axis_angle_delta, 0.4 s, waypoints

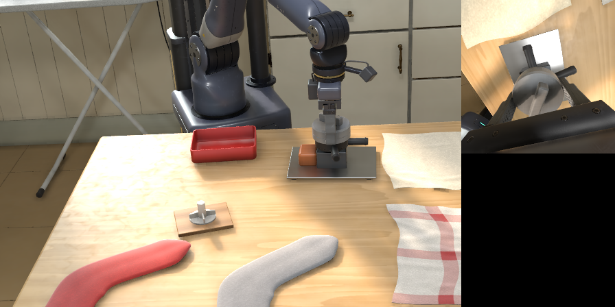R 557 137 88, -1 0 -100, 93 -37 0, 80. Camera 1957 -383 840, -86 18 -47, 25 96 -9

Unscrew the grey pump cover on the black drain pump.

position: 0.1 -0.1 0.1; rotation: 0.01 0.00 1.00 46.7; gripper: 7.0
